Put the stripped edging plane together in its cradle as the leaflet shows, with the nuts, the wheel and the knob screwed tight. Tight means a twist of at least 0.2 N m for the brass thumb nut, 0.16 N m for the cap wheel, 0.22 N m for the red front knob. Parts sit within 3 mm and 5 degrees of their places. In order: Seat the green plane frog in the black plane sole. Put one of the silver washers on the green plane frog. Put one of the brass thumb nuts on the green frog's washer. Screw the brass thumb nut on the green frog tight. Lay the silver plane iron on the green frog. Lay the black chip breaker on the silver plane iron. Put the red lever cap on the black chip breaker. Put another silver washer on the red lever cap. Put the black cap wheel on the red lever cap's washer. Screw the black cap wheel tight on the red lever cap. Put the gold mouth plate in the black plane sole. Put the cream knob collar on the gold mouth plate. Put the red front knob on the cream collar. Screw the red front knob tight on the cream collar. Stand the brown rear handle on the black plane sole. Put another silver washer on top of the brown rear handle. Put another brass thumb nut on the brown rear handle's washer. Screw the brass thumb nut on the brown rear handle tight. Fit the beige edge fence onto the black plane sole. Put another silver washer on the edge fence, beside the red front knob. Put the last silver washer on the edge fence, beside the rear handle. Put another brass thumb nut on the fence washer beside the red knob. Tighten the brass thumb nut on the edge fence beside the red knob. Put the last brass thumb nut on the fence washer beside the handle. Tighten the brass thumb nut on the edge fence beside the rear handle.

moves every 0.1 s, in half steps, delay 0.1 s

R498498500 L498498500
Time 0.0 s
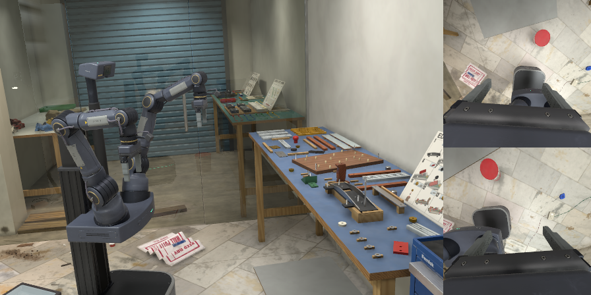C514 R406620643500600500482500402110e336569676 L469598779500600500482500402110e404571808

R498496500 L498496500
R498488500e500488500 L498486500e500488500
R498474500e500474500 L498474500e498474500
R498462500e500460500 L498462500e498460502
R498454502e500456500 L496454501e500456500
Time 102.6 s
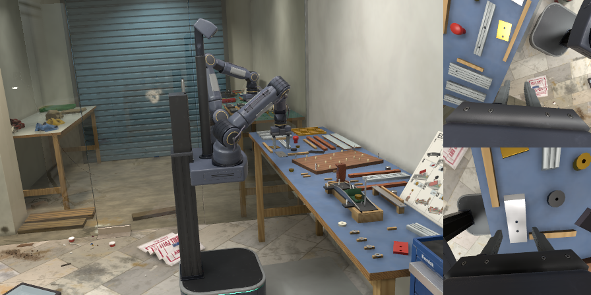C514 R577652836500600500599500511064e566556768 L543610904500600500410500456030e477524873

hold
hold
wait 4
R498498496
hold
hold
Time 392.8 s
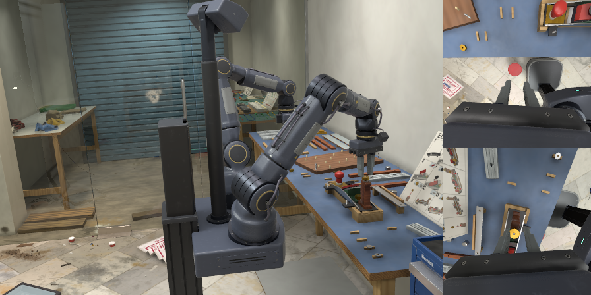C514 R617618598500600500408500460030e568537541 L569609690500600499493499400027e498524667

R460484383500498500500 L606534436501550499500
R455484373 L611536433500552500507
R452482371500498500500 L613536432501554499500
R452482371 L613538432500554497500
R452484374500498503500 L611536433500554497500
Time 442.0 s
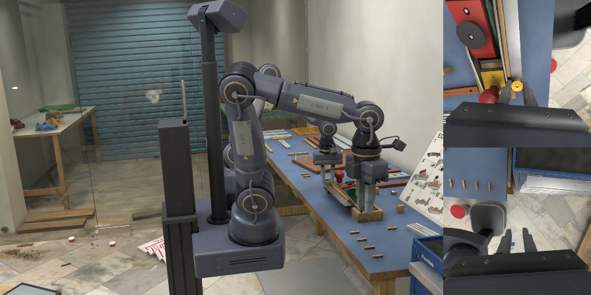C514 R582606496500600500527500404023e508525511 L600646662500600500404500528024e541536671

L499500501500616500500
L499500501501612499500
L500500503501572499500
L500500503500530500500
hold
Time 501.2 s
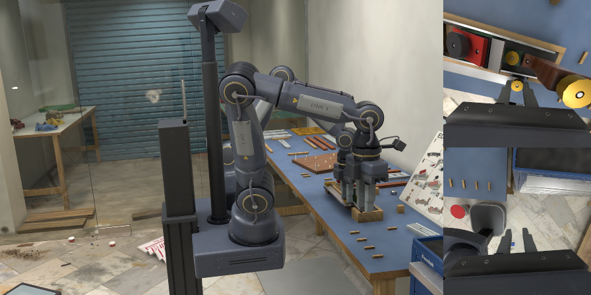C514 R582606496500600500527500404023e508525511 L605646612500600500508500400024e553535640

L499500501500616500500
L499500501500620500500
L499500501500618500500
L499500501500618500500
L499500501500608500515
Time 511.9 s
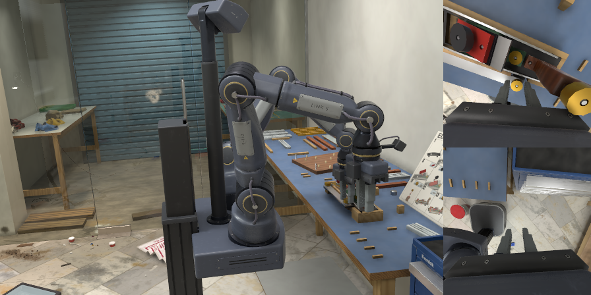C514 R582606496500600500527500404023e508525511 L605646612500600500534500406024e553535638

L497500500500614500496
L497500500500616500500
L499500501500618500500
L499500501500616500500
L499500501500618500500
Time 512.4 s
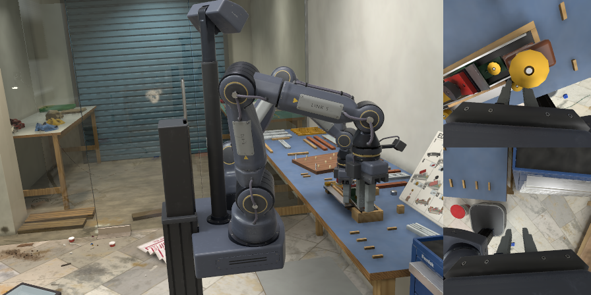C514 R582606496500600500527500404023e508525511 L605646612500600500432500427024e556537647

L499500501500608500500
L499500501500572500500
L499500501500530500500
hold
hold
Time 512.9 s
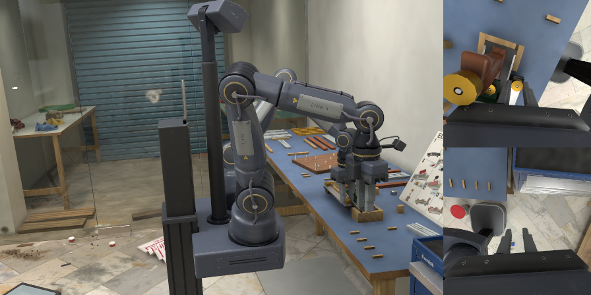C514 R582606496500600500527500404023e508525511 L605646612500600500404500471024e557539651

L499500501500496500514
L499500501500488500507
L499500501500450500500
L499500501500410500500
L499500501500388500500
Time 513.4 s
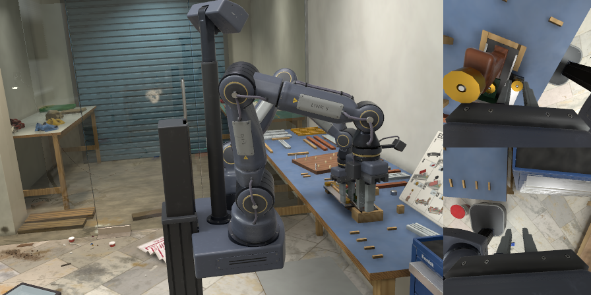C514 R582606496500600500527500404023e508525511 L605647612500600500419500441031e557538649

L497498500500384500500
L497498500500384500500
L497498500499384499500
L497498500499384499500
L497498503500390500492
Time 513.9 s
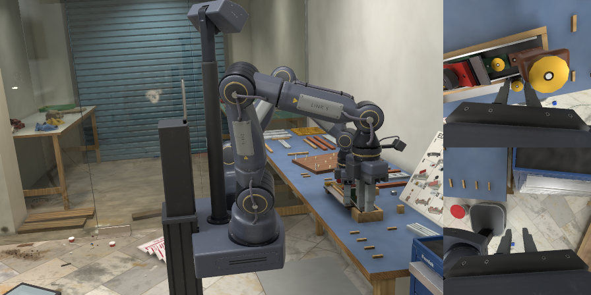C514 R582606496500600500527500404023e508525511 L605647612500600500498500400031e553535640

L499500501500430500500
L499500501500484500500
L499500501500544500500
L497498500500590500495
L497498500500612500500
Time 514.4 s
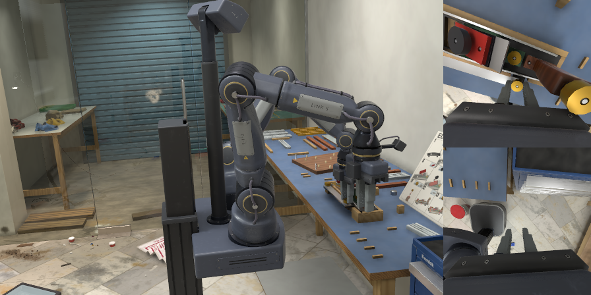C514 R582606496500600500527500404023e508525511 L605647612500600500518500402024e554535639

L497498500500618500500
L497498500500616500500
L499498501500618500500
L499498501500616500500
L499498501500610500515
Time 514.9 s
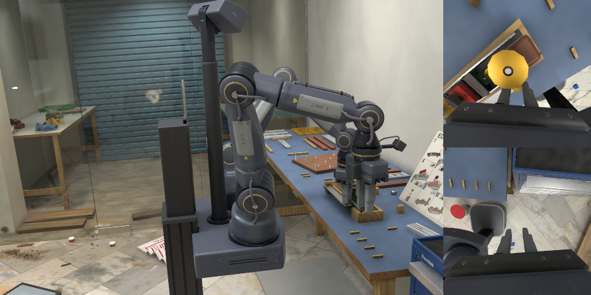C514 R582606496500600500527500404023e508525511 L605647612500600500426500433024e557538649

L499498501500572500507
L499498501500518500500
L497500503500456500500
L496500502500410500500
L497498500500388500500
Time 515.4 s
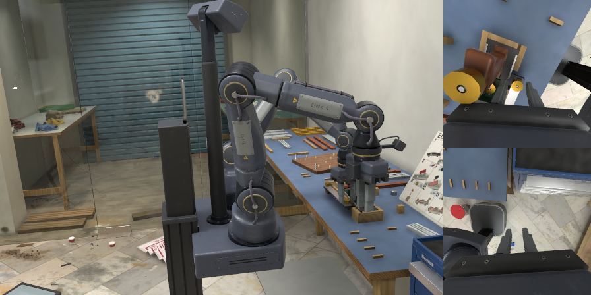C514 R582606496500600500527500404023e508525511 L605647612500600500413500450039e557538649

L497498500500382500500
L499498501499384499500
L497500500499384499500
L499500501500384500500
L499498501500390500492
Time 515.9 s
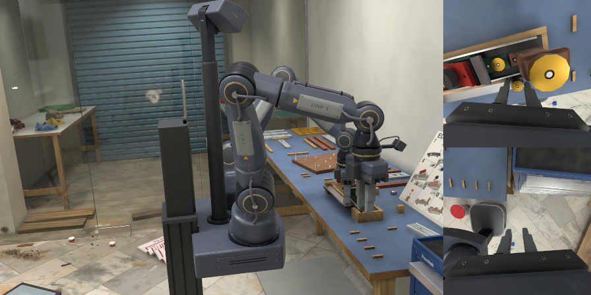C514 R582606496500600500527500404023e508525511 L605647612500600500508500400031e554535639

L499498501500430500500
L497498500500478500494
L497498500500522500500
L499498501500548500500
L499498501500558500500
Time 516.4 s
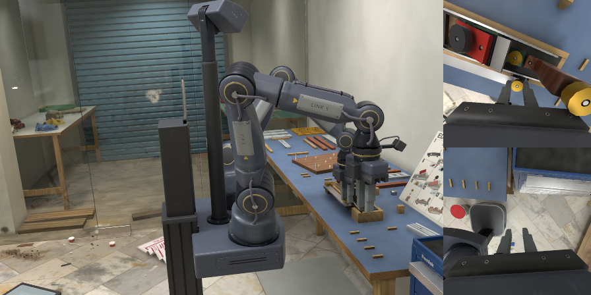C514 R582606496500600500527500404023e508525511 L605647612500600500528500404024e553535638

L499498501500560500492
L499498501500556500500
L499498501500550500500
L499498501500550500500
L499498501500548500500
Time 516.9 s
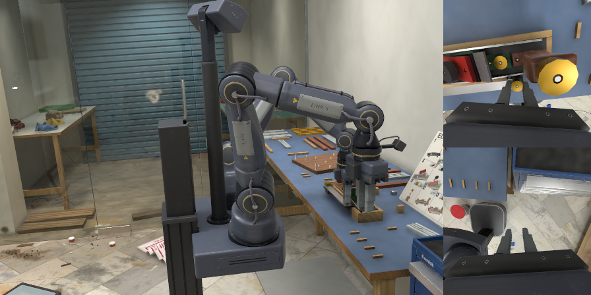C514 R582606496500600500527500404023e508525511 L605647612500600500480500402023e555536642

L499498501500548500500
L499498501500548500500
L499498501500550500500
L499498501500548500500
L499498501500548500500
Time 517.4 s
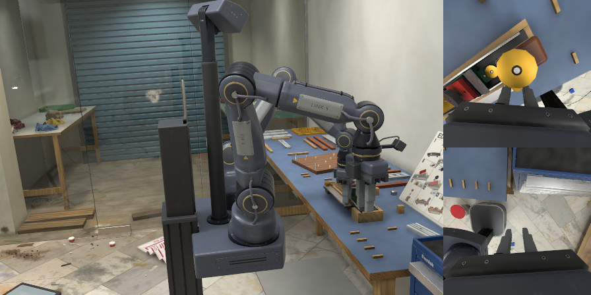C514 R582606496500600500527500404023e508525511 L605647612500600500440500420023e556537646

L499498501500548500500
L499498501500550500500
L499498501500546500500
L499498501500530500500
hold
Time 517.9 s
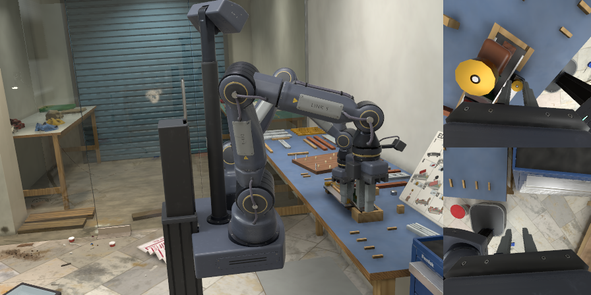C514 R582606496500600500527500404023e508525511 L605647612500600500413500451023e557539650

hold
hold
L499498501500500500515
L499498501500500500508
hold
hold
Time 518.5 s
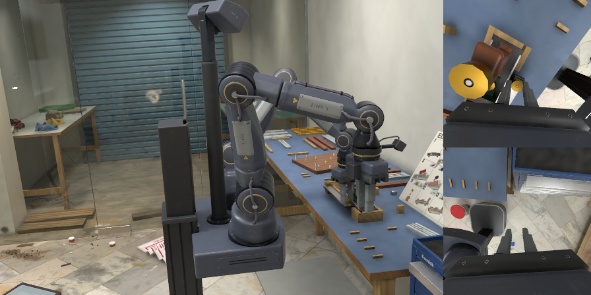C514 R582606496500600500527500404023e508525511 L605647612500600500412500453037e557539650

L497498500500478500500
L497500500500438500500
L497500500500410500500
L497498500500398500500
L497498500500396500500
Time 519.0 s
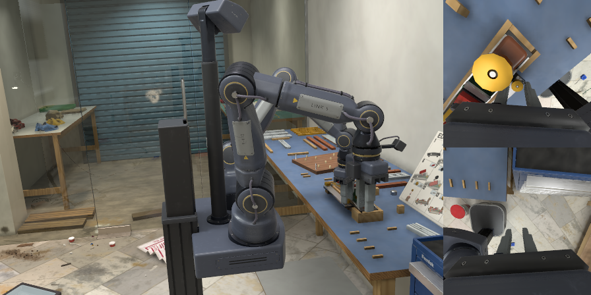C514 R582606496500600500527500404023e508525511 L605647612500600500449500414031e555537645

L499498501499396499500
L499500501499396499500
L497498503500396500500
L497498500500422500492
L499498501500462500500
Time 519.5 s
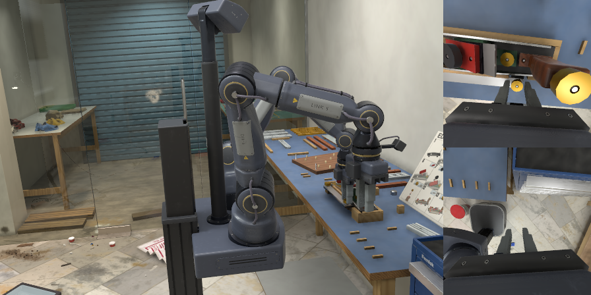C514 R582606496500600500527500404023e508525511 L605647612500600500528500404031e553535637

L499500501500500500500
L499500501500528500500
L497500500500542500492
L497500500500546500500
L497500500500546500500
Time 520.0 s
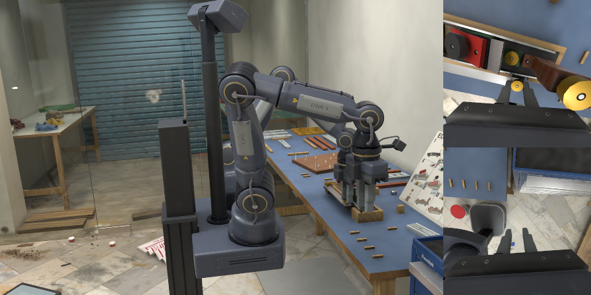C514 R582606496500600500527500404023e508525511 L605647612500600500518500402024e553535639

L497500500500548500500
L499498501500542500500
L499498501500528500500
L499498501500498500500
hold
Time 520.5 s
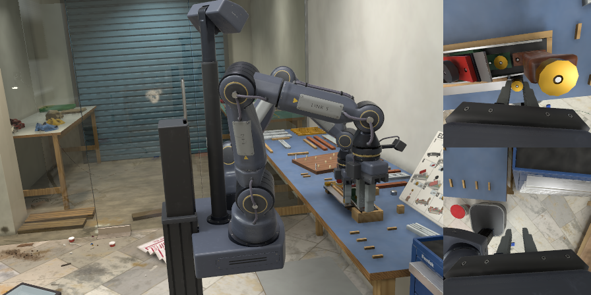C514 R582606496500600500527500404023e508525511 L605647612500600500487500401025e554536641

hold
hold
hold
L497498500499538499500
L497498500499570499500
L497498500499562499500
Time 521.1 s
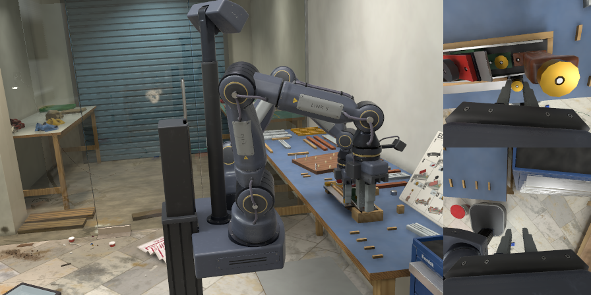C514 R582606496500600500527500404023e508525511 L605647612500600500477500403025e555536643

hold
hold
hold
L497500500500530500500
L497498500500554500500
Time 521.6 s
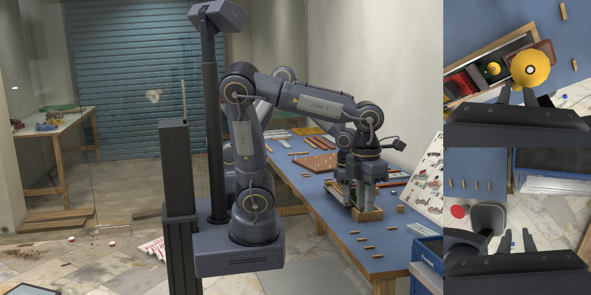C514 R582606496500600500527500404023e508525511 L605647612500600500458500409025e555537645

L497498500500544500500
hold
hold
hold
L497500500500530500500
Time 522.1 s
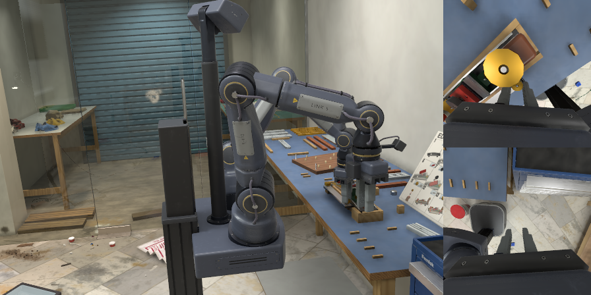C514 R582606496500600500527500404023e508525511 L605646612500600500437500423023e556537647

L497500500500554500500
L497500500500544500500
L497498500500520500500
hold
hold
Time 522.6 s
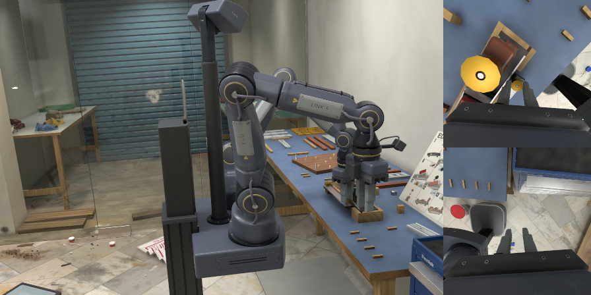C514 R582606496500600500527500404023e508525511 L605647612500600500419500441024e556538649

L497498500500502500514
L497498500500502500507
hold
hold
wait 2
L499500501500494500500
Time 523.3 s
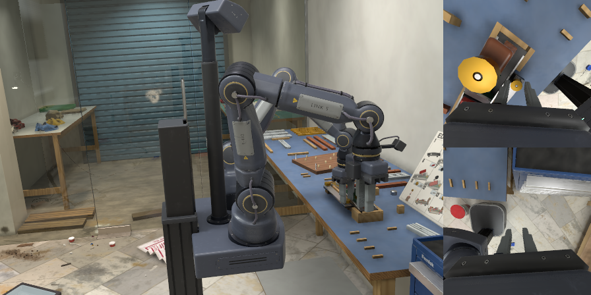C514 R582606496500600500527500404023e508525511 L605646612500600500419500442031e556538649

L499500501500464500500
L499500501499430499500
L499498501499408499500
L499498501500404500500
L499498501500406500500
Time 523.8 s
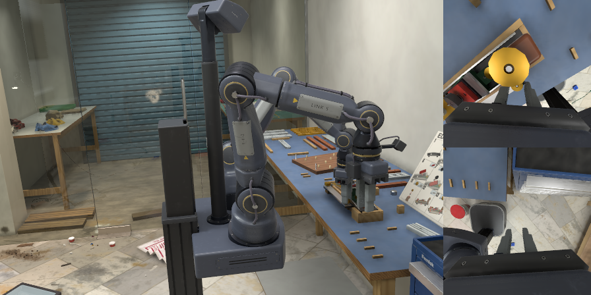C514 R582606496500600500527500404023e508525511 L605646612500600500464500407031e555536644

L497500500500404500500
L497498500500404500500
L499498501500412500492
L499498501499444499500
L499500501499484499500
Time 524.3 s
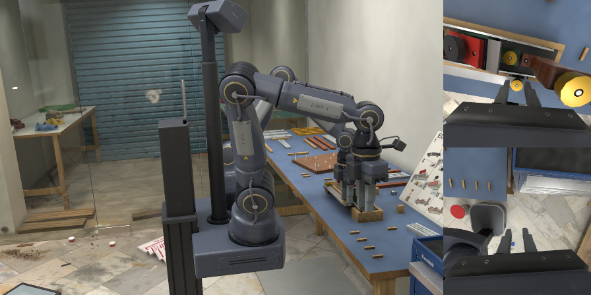C514 R582606496500600500527500404023e508525511 L605646612500600500536500407031e552534636

L499500501500518500500
L499498501500536500492
L497498500500546500500
L497498500500548500500
L497498500500548500500
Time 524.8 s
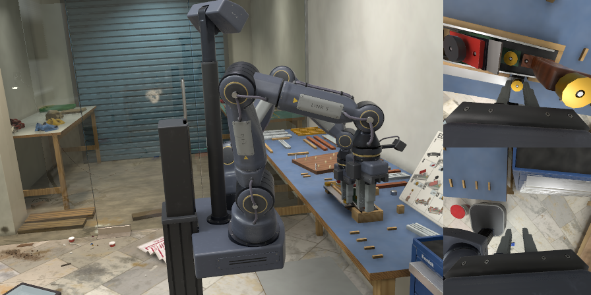C514 R582606496500600500527500404023e508525511 L605647612500600500509500400024e553535639

L499498501500544500500
L500498500499544499500
L499498501500548500500
L497498500500548500500
L497498500500548500500
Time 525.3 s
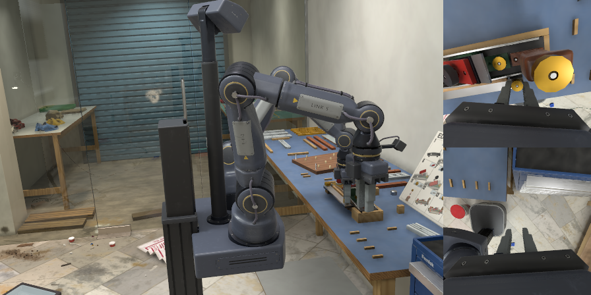C514 R582606496500600500527500404023e508525511 L605647612500600500474500403025e555536643

L497498500500546500500
L497500500500546500500
L497500500500546500500
L497500500500546500500
L497500500499544499500
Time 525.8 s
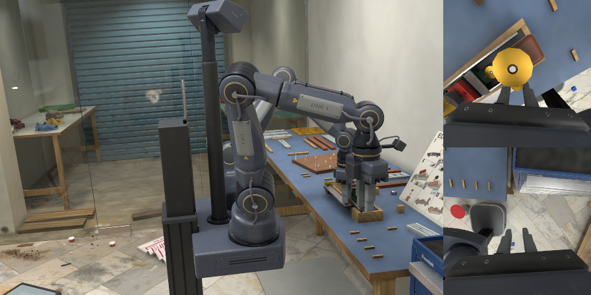C514 R582606496500600500527500404023e508525511 L605646612500600500434500425024e556537647

L497500500499544499500
L497498500500544500500
L499498499500546500500
L499500499500530500500
hold
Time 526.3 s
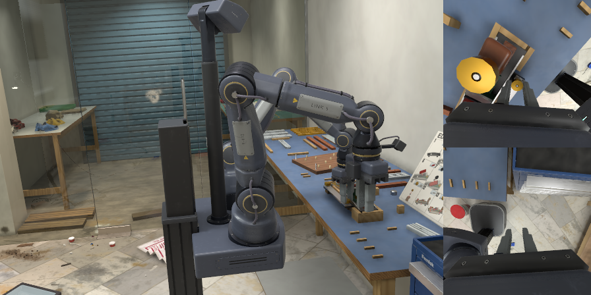C514 R582606496500600500527500404023e508525511 L605646612501600500413500450025e557538650

hold
L496500502500502500514
L496500502500502500506
hold
hold
hold
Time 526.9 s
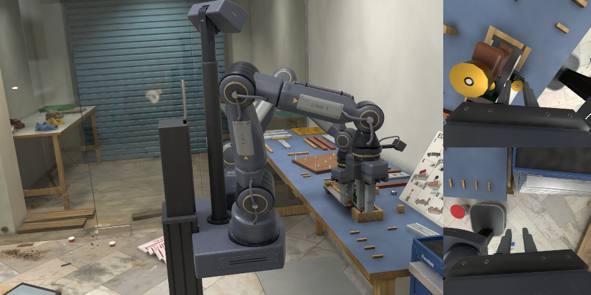C514 R582606496500600500527500404023e508525511 L605647612500600500412500453031e557538650

L499498501
L499498501500492500500
L499498501500458500500
L499498501500422500500
L500498500500400500500
L500498500499398499500
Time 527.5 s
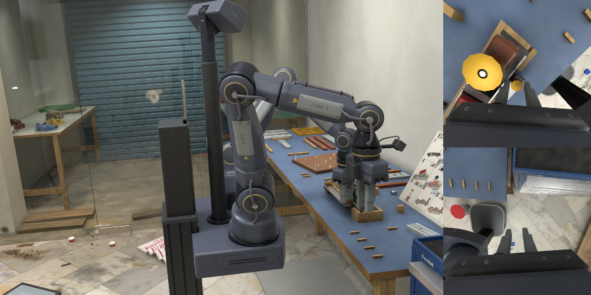C514 R582606496500600500527500404023e508525511 L605647612500600500434500425031e555537646

L499500501499396499500
L496498502499396501500
L497498500499398501500
L500498500500404500492
L499500501500440500500
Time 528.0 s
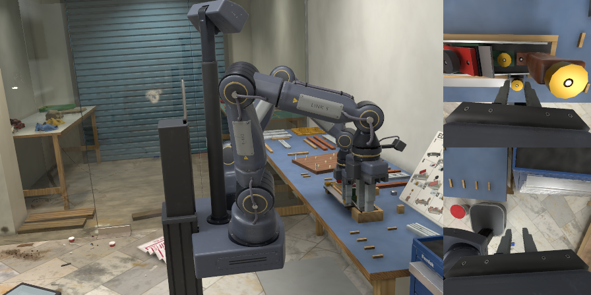C514 R582606496500600500527500404023e508525511 L605646612500600500519500402031e553535637

L499500501500480500500
L497500503500516500500
L497498500499536499492
L497498500499546499500
L499498501500546500500
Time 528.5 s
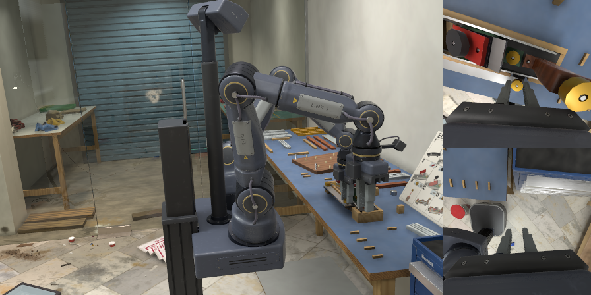C514 R582606496500600500527500404023e508525511 L605647612500600500522500402025e553535639

L499498501500546500500
L499498501500544500500
L497498500501544499500
L497498500501548499500
L497500500500548500500
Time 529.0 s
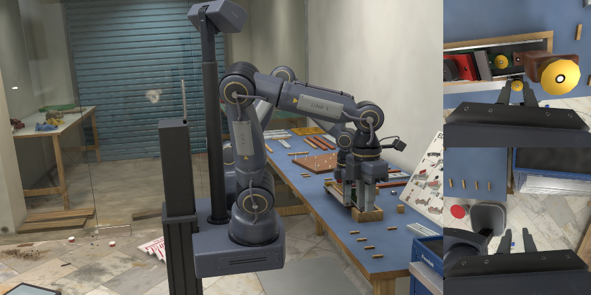C514 R582606496500600500527500404023e508525511 L605647612500600500482501402025e554536642

L500500500500546500500
L500500500500534500500
L497498500500524500500
L497498500500518500500
L497498500499516499500
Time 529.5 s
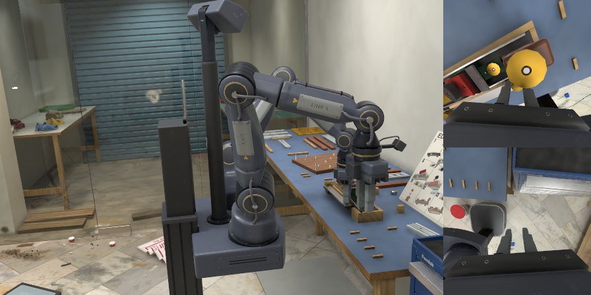C514 R582606496500600500527500404023e508525511 L605647612500600500453500412025e555537645

L497498500499514499500
L497498500500516500500
L497500500500528500500
L497500500500538500500
L497500500500544500500
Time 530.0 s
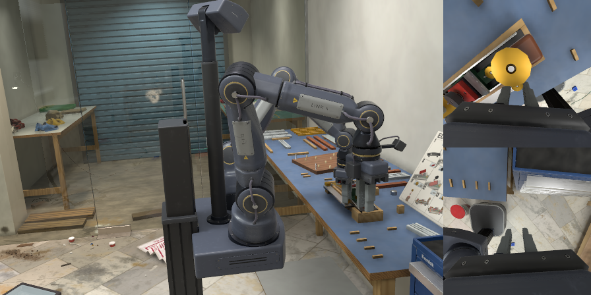C514 R582606496500600500527500404023e508525511 L605647612501600500437501422024e555537647

L497498500500544500500
L497498500500544500500
L497498500500544500500
L497500500500530500500
hold
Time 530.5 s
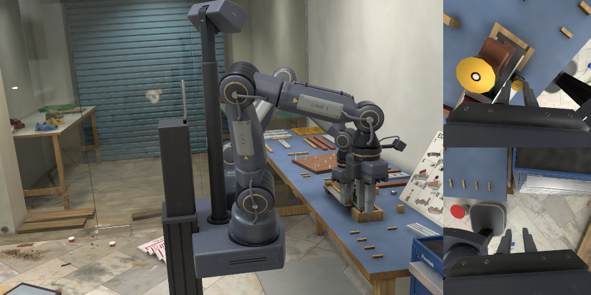C514 R582606496500600500527500404023e508525511 L605646612501600500414501450025e556538649

hold
L497500500500502500515
L497500500500502500506
hold
hold
L499498501500494500500
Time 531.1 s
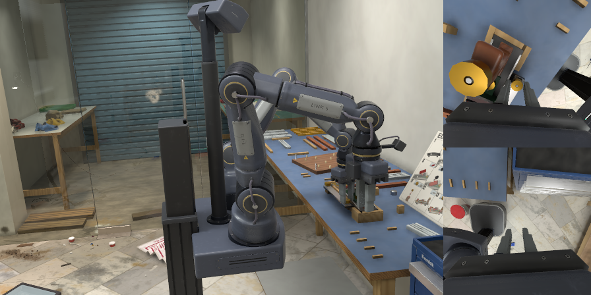C514 R582606496500600500527500404023e508525511 L605647612501600500412501452033e557538649

L499498501499460501500
L499498501499422501500
L499498501500400500500
L499498501500396500500
L499498501499396499500
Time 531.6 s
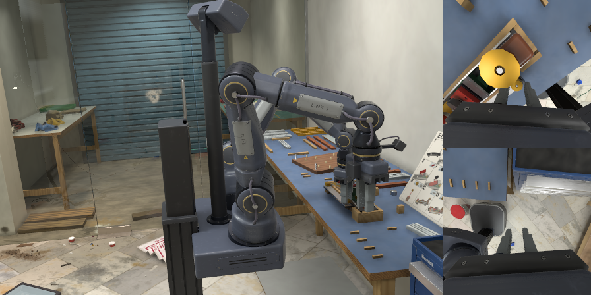C514 R582606496500600500527500404023e508525511 L605647612500600500449500414031e555536644

L499500501499396499500
L497498500500396500500
L497498500500404500492
L499498501500438500500
L499500501500482500500
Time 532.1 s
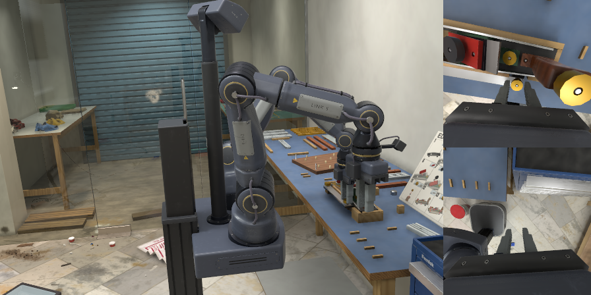C514 R582606496500600500527500404023e508525511 L605646612500600500534500406031e552534636

L499500501500518500500
L497498500500536500492
L499498501500544500500
L499498501500546500500
L499498501499546499500
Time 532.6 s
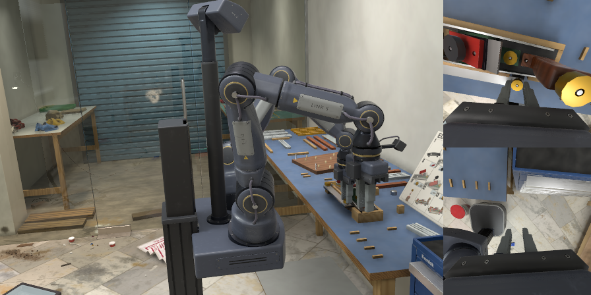C514 R582606496500600500527500404023e508525511 L605647612500600500513500401025e553535639

L497498500500546500500
L499498501500544500500
L499500501500546500500
L497500500499548499500
L497500500500548500500
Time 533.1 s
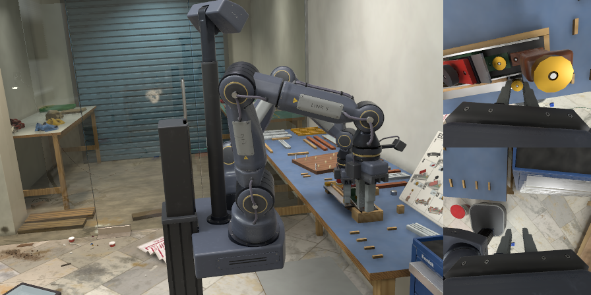C514 R582606496500600500527500404023e508525511 L605647612500600500475500403025e554536643

L497498500501548499500
L499498501500546500500
L497498500500546500500
L497500500500546500500
L497500500500546500500
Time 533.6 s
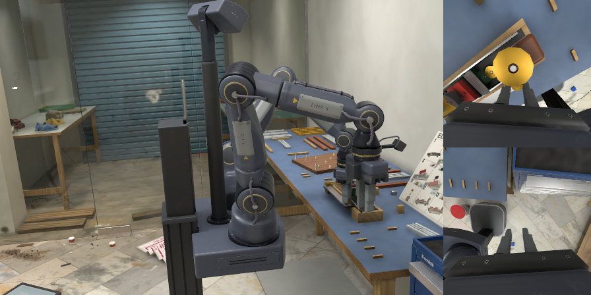C514 R582606496500600500527500404023e508525511 L605646612500600500437500422025e556537647

L497500500500544500500
L499500499500544500500
L497498500500544500500
L497498500500530500500
hold
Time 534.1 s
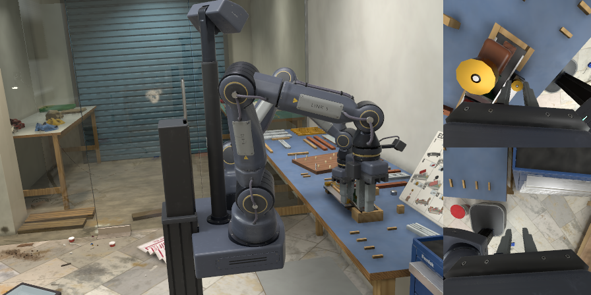C514 R582606496500600500527500404023e508525511 L605647612500600500413500450025e557538649

hold
L497498500500502500515
L497498500499502499506
hold
L499500501500500500500
